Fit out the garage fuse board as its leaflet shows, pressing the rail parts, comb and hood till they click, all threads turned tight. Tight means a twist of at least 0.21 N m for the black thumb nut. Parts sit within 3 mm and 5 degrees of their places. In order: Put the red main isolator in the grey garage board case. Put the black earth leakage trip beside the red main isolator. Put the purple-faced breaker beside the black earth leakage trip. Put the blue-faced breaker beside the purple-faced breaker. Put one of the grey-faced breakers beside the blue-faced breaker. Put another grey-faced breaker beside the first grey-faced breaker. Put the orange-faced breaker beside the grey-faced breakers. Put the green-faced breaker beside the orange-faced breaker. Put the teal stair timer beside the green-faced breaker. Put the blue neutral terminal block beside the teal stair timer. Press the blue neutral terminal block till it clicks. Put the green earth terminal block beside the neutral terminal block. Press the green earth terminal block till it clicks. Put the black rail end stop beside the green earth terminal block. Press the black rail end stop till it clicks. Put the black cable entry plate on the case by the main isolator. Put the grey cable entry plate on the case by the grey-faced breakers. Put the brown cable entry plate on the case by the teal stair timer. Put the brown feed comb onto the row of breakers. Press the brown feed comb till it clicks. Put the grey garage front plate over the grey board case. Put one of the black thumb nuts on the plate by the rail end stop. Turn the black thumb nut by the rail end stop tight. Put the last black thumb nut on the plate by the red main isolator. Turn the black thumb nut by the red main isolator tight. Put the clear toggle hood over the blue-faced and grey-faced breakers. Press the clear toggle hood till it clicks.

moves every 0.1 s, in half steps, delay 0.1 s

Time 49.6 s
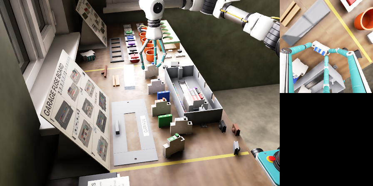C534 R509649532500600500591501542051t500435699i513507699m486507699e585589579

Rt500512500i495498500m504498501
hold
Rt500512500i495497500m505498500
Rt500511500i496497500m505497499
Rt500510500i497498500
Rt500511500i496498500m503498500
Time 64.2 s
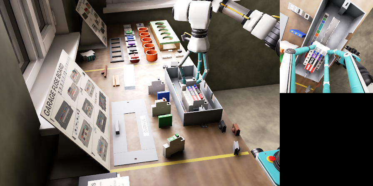C534 R550642477500600500599500511029t500451700i506504700m494504700e575574562

R500520496
R502522495501498502500
R503522496
R503522496
R503522496
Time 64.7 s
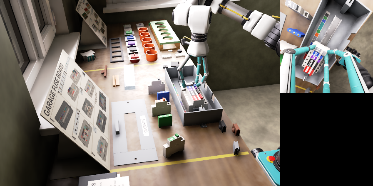C534 R550646477500600501599500512029t500451700i506504700m494504700e574576562

R503524496
R502532499
R500534500
R498532501i498494499m502494499
R498530501t500512499
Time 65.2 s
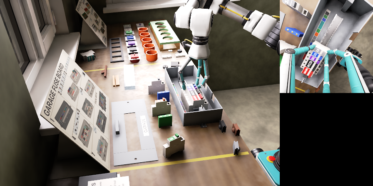C534 R550649476498600500599502512028t500450700i505503698m495503698e573577562

R498518501
R498504501
R498494501
R500486500t500511500i499496500m502496500
R502484499
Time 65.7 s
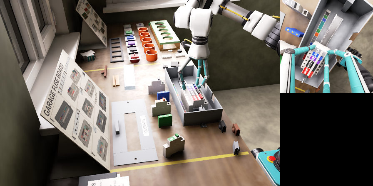C534 R550649477499600500599501512029t500451700i505505699m494504699e573578562

R504486498
Rm503494498
Ri498494498
R504490498
Ri498495499
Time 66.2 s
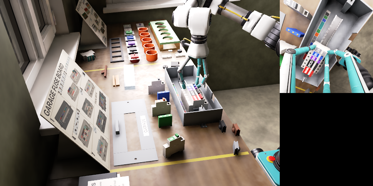C534 R549647477500600501599500512030t500452700i506506700m494505700e573577562

Rt500511499m503495499
hold
hold
Rt500488500i505503500m495503500
Ri504502499m496502499
Rt500488500i504502499m496502499
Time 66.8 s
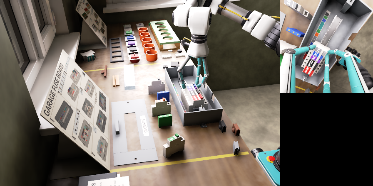C534 R550646477500600500599500512040t500443701i509507700m491507700e573577562

R502500499500500500500t500488499i505502500m495502500
Rt500492499i504501500m496501500
Rt500497499
Rt500502500i501499500m500499500
Ri500499500m500499500
hold
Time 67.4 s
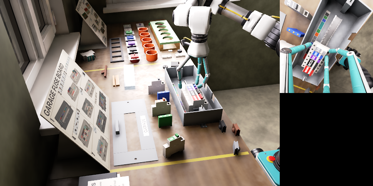C534 R550647477500600500599500512051t500435700i513508699m487508700e574577562

hold
R502476499e508490503
R496456502
R476440509
R450444522
R418460537500498500500
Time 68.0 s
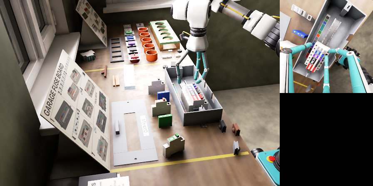C534 R547639478500600500599500512051t500435700i513508699m487508700e575574562

R395478550
R385490555500498500500e493514499
R384496554501498502500
R402504545501498502500
R422514535
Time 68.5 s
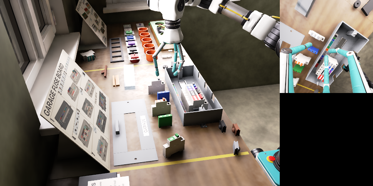C534 R521636490501600500599499514051t500435700i513508699m487508700e573576561

R451520523
R473522513
R491516504
R497510499
hold
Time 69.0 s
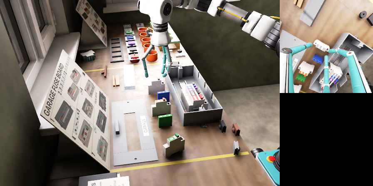C534 R514640493500600500599500514051t500435700i513508699m487508700e572579560

hold
hold
R504514498498498501500
R504532498
R504542500
R504538498
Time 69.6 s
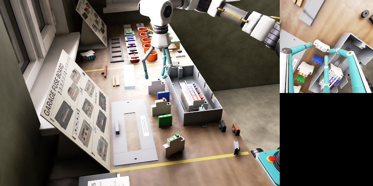C534 R514643493500600499599500515051t500435700i513508699m487508700e571580561

R503524496
hold
hold
hold
hold
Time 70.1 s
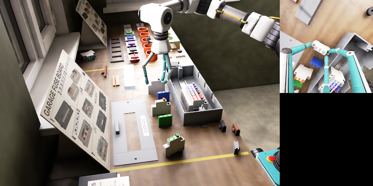C534 R514649493500600499599500515051t500435700i513508699m487508700e571583562

Rt500512500i495497500m505497500
hold
Rt500512500i495497500m506497500
Rt500512500i496497500m504498500
Rt500512499i497498500
Rt500512499i497498500m503498499
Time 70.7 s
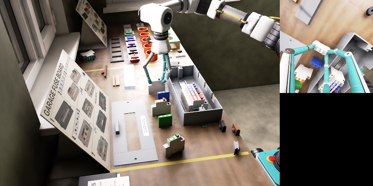C534 R514649493500600499599500515033t500449700i508505700m493505700e571583562

Rt500512499i496495499m504495498
Rt500512499i494492498m505492497
Ri494490497m506489496
Ri495488496m506488496
Rm506488496
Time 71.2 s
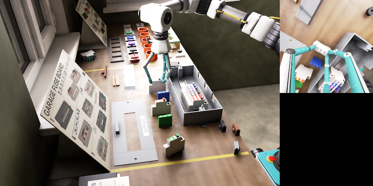C534 R514649493500600499599500515030t500452700i506505700m493505700e571583562

hold
hold
R502476499
R502452499
R504416498e506464488
R507396497
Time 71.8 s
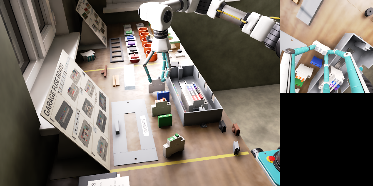C534 R514644493500600499599500515030t500451700i506504700m494504700e572580561

R525398492
R547422486501502502500
R580454477
R605476469502504499500
R621492466
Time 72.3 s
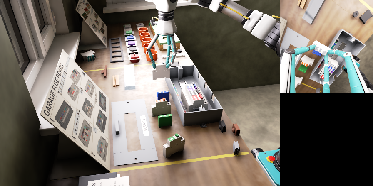C534 R521628491499600499599501514030t500451700i506504700m494504700e575573561

R623504465e524496526
R609524468500502500500e520500524
R589542468499504498500
R557556475
R529560482
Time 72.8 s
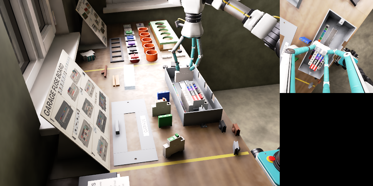C534 R547632484499600500599501512030t500451700i506504700m494504700e579573566

R510550489
R505534493
R504518494
R503508496
hold
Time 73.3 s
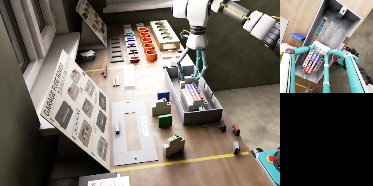C534 R549641482500600500599500511030t500451700i506504700m494504700e577576566

hold
hold
R502506495
R501514493501498502500
R503522492
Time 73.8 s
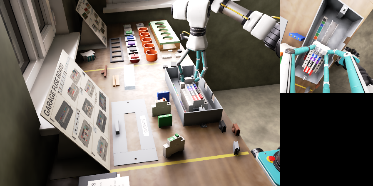C534 R549642481500600500599500511030t500451700i506504700m494504700e577576566

R502522495
R503522496
R501522497t500511499i498499499
R501524497t500512499i497499499m504492498
R501526497i496498498m503493498e500508504
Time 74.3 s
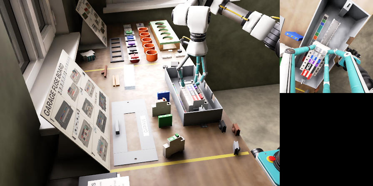C534 R549647481499600500599501512030t500451700i507505700m495504699e576578565

R502532499i495496498m502494498
R500534500t500512499i496494499
R500534500i497496499
R500530500
R500516500
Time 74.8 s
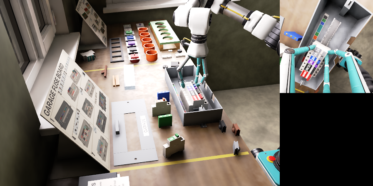C534 R549649480498600499599502512029t500451699i506505698m495504698e576578565

R500502500t500510499m501496500
R500492500
R502486499i498497500
R504484500t500509500m502494499
R504484500
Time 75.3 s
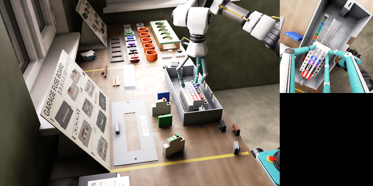C534 R549648481500600500599500512030t500452699i505506699m494506699e576578565

hold
hold
hold
hold
Rt500488500i504502499m496502499
hold
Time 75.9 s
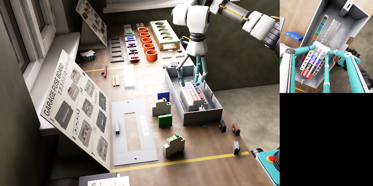C534 R549647481500600500599500512031t500452700i505506699m493506699e576577565

Rt500488500
R501500497t500490500i505503501m495503501
Rt500494500i504501501m497501501
Rt500497500i503500501
hold
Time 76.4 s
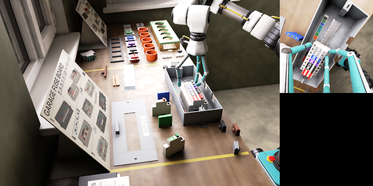C534 R549647481499600500599501512052t500434700i513509699m487509699e576577565

Rt500501500i501499501
Rm500499500
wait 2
R504478498
R500460496
R489450486
R471454472500498500500
R445468451500496500500
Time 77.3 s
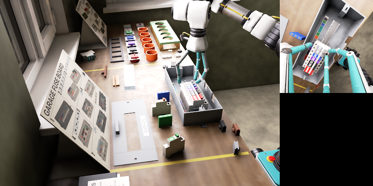C534 R548642480499600500599501512051t500435700i513508700m487508699e576575564

R423480433502494499500e454484422
R411488421500494500500e449490412
R407490418501494502500e450490404
R411492421499494503500
R416494427
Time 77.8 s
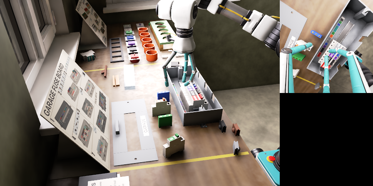C534 R530637464501600500599499516051t500435700i513508700m487508699e565571543

R433502439499496503500
R449512454
R471518472
R486520485
R495514494
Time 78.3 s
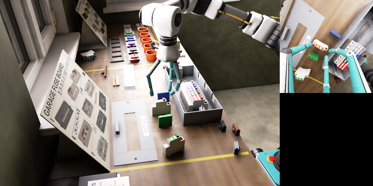C534 R517639453500600500598500519051t500435700i513508700m487508699e560574531

R501506497500498500500
R502502499
hold
hold
hold
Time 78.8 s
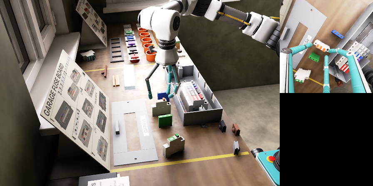C534 R516641453500600500598500519051t500435700i513508700m487508699e559574531

R504514498
R504532498500502500500
R504542498
R502538499
R504522498
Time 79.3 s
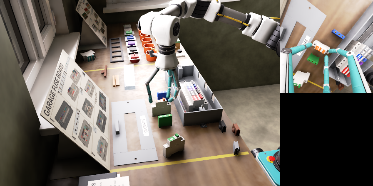C534 R516647453500600500598500519051t500435700i513508700m487508699e558577532

R504510498
hold
hold
hold
Rt500512500i495496500m504497501
hold
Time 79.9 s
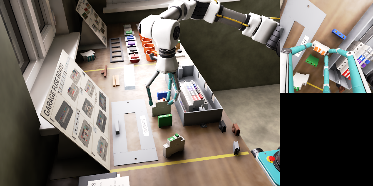C534 R517649453500600500598500519047t500438700i512507700m488507700e558578532

Rt500512500i494496500m505497500
Rt500512499i496498499m505497499
Rt500512499
Rt500512499i496498499m504498499
Rt500512499i495495499m505495499
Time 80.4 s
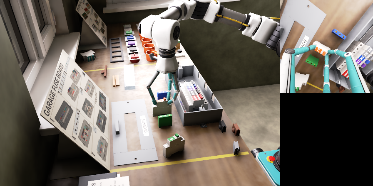C534 R517649453500600500598500519032t500452699i507506700m493506700e558578532

Rt500512499i494492498m505493499
Ri494489497m505490498
Ri495488496m505488496
Ri495488496m505488496
hold
hold
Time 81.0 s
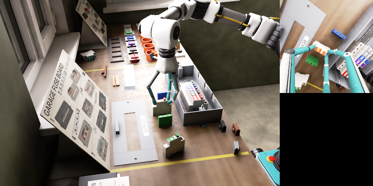C534 R517649453500600500598500519030t500451700i507504700m493504700e558578532

R502476499
R505452502
R512416507
R523394520501502502500e526454516
R539392539e533450537
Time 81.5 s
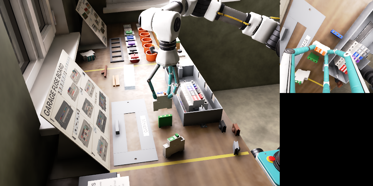C534 R518637455500600500598500518030t500451700i507504700m493504700e561573533

R557404559500504500500
R572432576500506500500
R582456587500506500500
R589478593500506500500
R590492594501506497500
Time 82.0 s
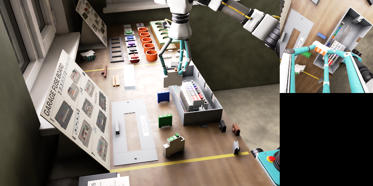C534 R531623469499600500599501515030t500451700i507504700m493504700e569567546

R587504589501506497500
R580516579e554524585
R559540554502504499500
R536562525
R516574501
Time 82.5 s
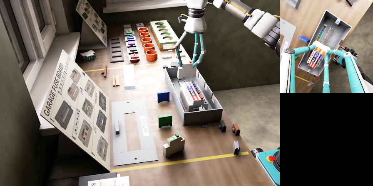C534 R548627487499600500599501511030t500451700i507504700m493504700e581571567

R507572492
R505554491500500500500
R503536492
R502520495
R503510496
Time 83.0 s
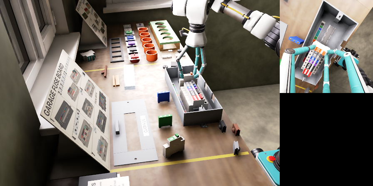C534 R549641486500600500599500511030t500451700i507504700m493504700e579577569

hold
hold
hold
R500504496
R499512494499498498500
R499520494
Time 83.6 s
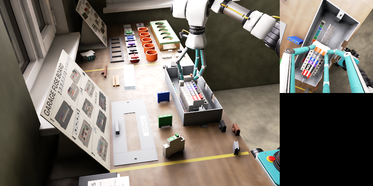C534 R549643486500600500599500511030t500451700i507504700m493504700e579578569

R502522495e498508505
R503522496
R503522496t500510500i498499499
R501524497t500511499i497499498
R502526499t500512499i496498498
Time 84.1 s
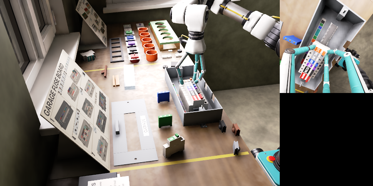C534 R549648485500600499599500512030t500451700i506505700m494504699e578579569

R502532499500500500500i496496498
R502532499i497495499m502493499
R500532500i498497499
R500530500
R498518501
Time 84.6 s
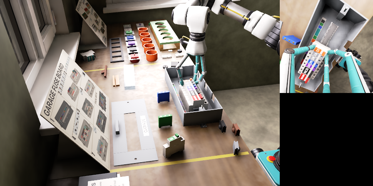C534 R549649485498600499599502511029t500451699i506505698m495504698e578580569

R500504500
R500494500
R503486501
R504484500
R504486500m504491498
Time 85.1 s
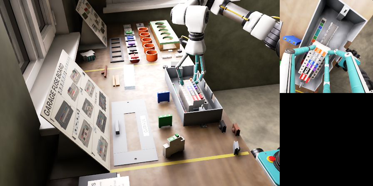C534 R548648485500600499599500512030t500452699i506506699m494505700e578580569

R504488498
R504488498t500510499m504492497
Rm504493497
hold
hold
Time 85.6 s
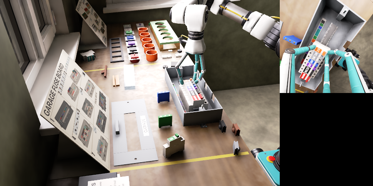C534 R548647485501600499599499512030t500452700i506506699m494505700e578580569

hold
Rt500488500i504502499m496502499
hold
Rt500488500i504502499m496502499
Rt500489500i505503501m494503501
Rt500494500i504501502m496502501
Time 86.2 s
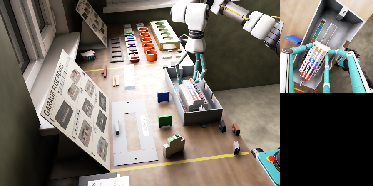C534 R549646485500600499599500512047t500437700i510508698m489508699e578579569

R502500499t500498500m497500501
Rm500499500
Ri500499500
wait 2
R503476496
R501456493e504482494
R494442469500496500500e492468475
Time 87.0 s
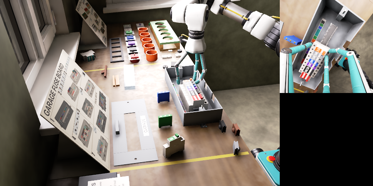C534 R549646485500600499599500512051t500435700i513508700m487508700e579579569

R486446443500492500500e474466450
R474462408500488500500
R465478386500486500500
R463492372501484502500
R462496370501484502500
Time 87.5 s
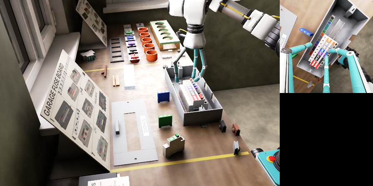C534 R543636469501600499598499519051t500435700i513508700m487508700e569571550

R462498370501484502500e448490378
R462496370498484501500e456492377
R462496370498484501500
R462498370499482503500
R462498370499482503500
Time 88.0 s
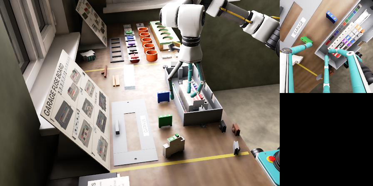C534 R534636440501600500595499531051t500435700i513508700m487508700e559569521

R462498370499484503500
R463496372499484503500
R465498377499484503500
R470504392499486503500
R477514416498490501500
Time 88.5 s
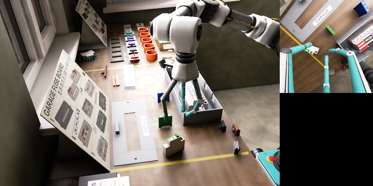C534 R526636414501600500591499542051t500435700i513508700m487508700e558572496

R485520445498494501500
R491522471499496503500
R498516487
R500510496
hold
